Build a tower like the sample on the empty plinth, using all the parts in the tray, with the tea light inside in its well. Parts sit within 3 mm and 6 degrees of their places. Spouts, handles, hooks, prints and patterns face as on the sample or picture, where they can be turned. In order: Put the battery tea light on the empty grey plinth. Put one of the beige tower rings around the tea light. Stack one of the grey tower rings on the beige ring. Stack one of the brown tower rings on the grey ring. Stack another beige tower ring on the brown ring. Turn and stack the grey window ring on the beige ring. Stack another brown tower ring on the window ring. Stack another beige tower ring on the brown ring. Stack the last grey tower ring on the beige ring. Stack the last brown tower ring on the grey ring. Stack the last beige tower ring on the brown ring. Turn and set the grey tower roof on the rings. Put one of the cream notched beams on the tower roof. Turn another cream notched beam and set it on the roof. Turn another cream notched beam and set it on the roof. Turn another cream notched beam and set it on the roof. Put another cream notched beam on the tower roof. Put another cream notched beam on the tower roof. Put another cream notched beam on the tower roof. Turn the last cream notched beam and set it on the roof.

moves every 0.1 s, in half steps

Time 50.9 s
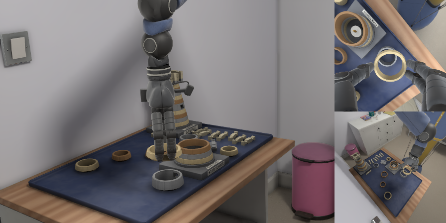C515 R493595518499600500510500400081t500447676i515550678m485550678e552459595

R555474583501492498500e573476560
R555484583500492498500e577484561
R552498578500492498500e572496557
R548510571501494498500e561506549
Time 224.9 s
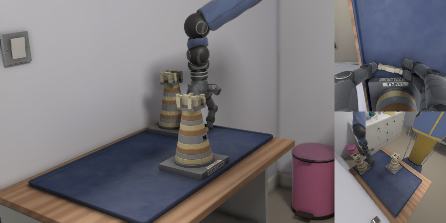C515 R523620624500600500432500427066t500455676i515543678m485544678e617479637

Rt500504500i500497500m500497500
Rt500507499i500495499m500495499
Rt500508499i500494499m500493499
hold
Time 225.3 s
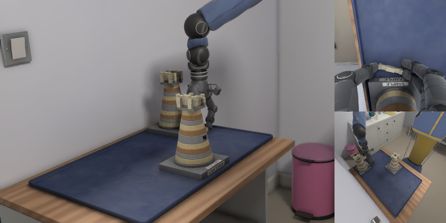C515 R523620624500600500432500427061t500458676i515539677m485543678e617479637

Rt500506499i500496500m500492499
Rt500505500i500499501m500494500
Rt500503500i500501501m500495500
Rt500502500m500495500
R501496498t500501500i500502500m500496500
hold
Rt500501500i500502500
Rm500497500
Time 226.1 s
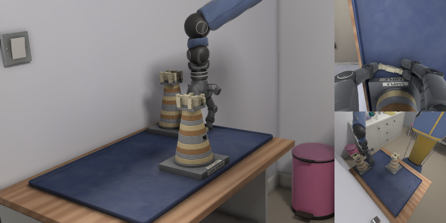C515 R523620624500600500432499427061t500457677i515538678m485543678e617479637

hold
R499490494502498500500t500501500i500501500
R499482488502496500500
R497472480500492500500
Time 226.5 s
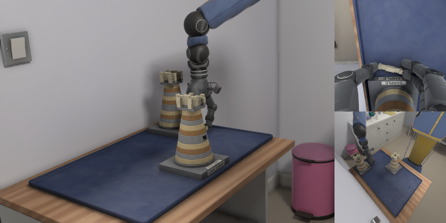C515 R523618622500600500433500425062t500457677i515539678m485543679e617478637

R498464474500486500500
R498456466500478498500
R494450460500472498500
R493448456500468500500e492466494
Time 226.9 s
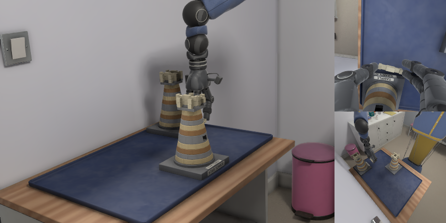C515 R522608615500600500448500415062t500457677i515539678m485543679e616472636

R495452456500466500500e490466492
R495454456500464498500e488470493
R493456456500464498500e488474493
R493458456500464500500e490474492
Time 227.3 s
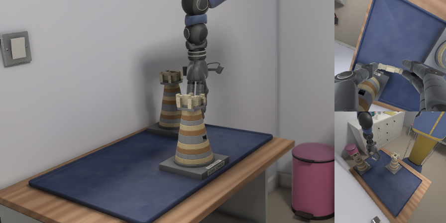C515 R521599606500600500474500404062t500457677i515539678m485543679e614464634

R496456458500464500500e492470492
R495454456498464499500
R493456456498464499500
R493458456500464500500
